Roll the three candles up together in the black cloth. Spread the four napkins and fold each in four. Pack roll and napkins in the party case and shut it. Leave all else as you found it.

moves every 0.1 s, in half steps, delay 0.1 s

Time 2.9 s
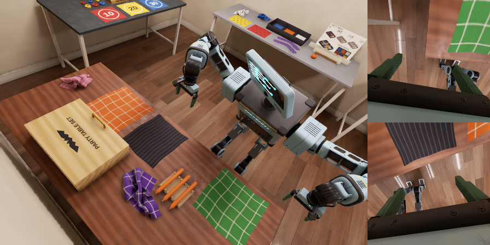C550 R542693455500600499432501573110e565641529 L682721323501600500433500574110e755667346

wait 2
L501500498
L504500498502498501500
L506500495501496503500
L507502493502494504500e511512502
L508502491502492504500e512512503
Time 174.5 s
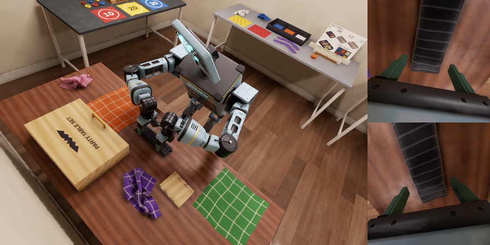C550 R493739431500600500434500425090e461698500 L520740407500600500566500575089e594699388

R499506497 L496506499
R499506497 L497506501
R498506499500498500500 L497506501
hold
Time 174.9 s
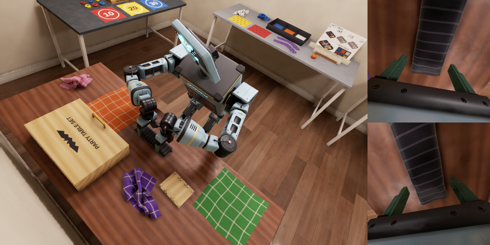C550 R493741430500600500434500425090e461699500 L520742407500600500566500575089e594699388

hold
R500500500
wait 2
R500502500 L500504500
R500506500 L500506500
R500510500 L500510500
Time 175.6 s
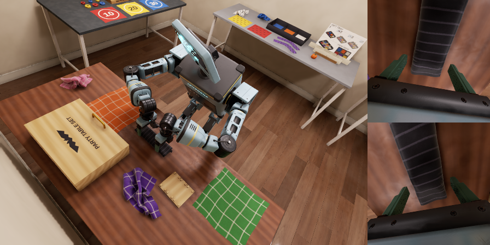C550 R493741430500600500434500425090e461699500 L519743407500600500566500575089e593700389

R500512500 L498512499
R500516500 L498516499
R500518500 L500518500
R500520500 L501520498498500499500
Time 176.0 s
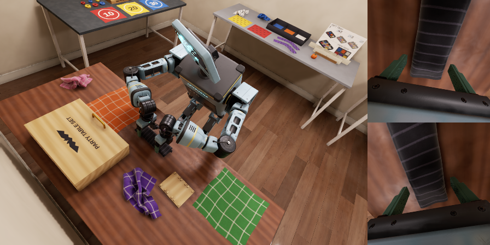C550 R493744430500600500434500425090e461701500 L519746407500600501566500575089e593701389

R500520500 L501520498
R500518500 L500518500
R500514500 L500514500
R500510500 L500510500
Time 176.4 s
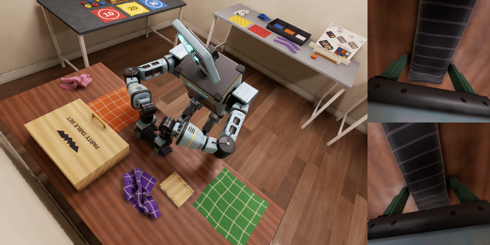C550 R493748430500600500434500425090e461703500 L519750407501600500566500575089e594703389

R500506500 L500506500
hold
hold
R500500500501500498497 L500500500500500500497
L500500500500500500497
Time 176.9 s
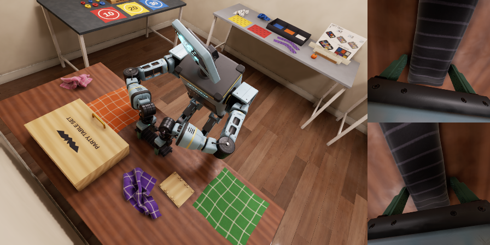C550 R493749430500600500434500425090e461704500 L519751407501600500566500575089e594704389

R500500500500500500497 L498500499500500500497
R500500500499500502497 L498500499500500500497
R500500500500500500497 L500500500500500500497
R500500500500500500497 L500500500500500500497
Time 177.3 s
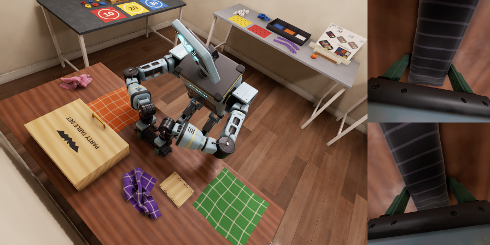C550 R493749430500600500434500425084e461704500 L519751407501600500566500575083e594704389

R500500500500500500497 L500500500500500500497
R500500500500500500497 L500500500500500500497
R500500500500500500497 L500500500500500500497
R500500500500500500497 L500500500500500500497
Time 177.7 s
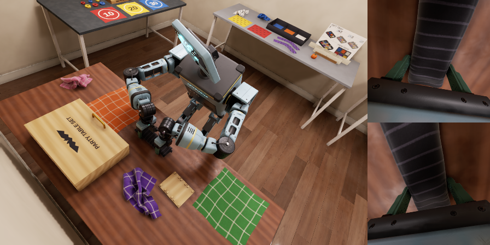C550 R493749430500600500434500425076e461704500 L519751407501600500566500575076e594704389

R500500500500500500497 L500500500500500500497
R500500500500500500497 L500502500499500502497
R500502500500500500497 L500502500499500502497
R500502500500500500497 L500502500500500500497
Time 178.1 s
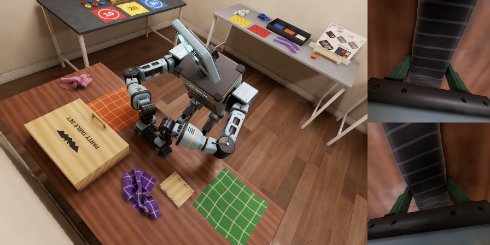C550 R493749430500600500434500425072e461704500 L519751407500600499566500575071e594704389

R500502500500500500497 L500502500500500500497
R500502500500500500497 L500502500500500500497
R500502500500500500497 L500502500500500500497
R500502500500500500497 L500502500500500500497
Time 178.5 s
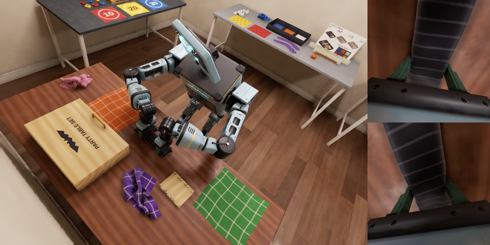C550 R493749430500600500434500425067e461704500 L519751407500600499566500575066e594704389

R500502500500500500497 L500502500500500500497
R498502499500500500497 L498502499500500500497
L498502499500500500497
R498502499500500500497 L498502499500500500497
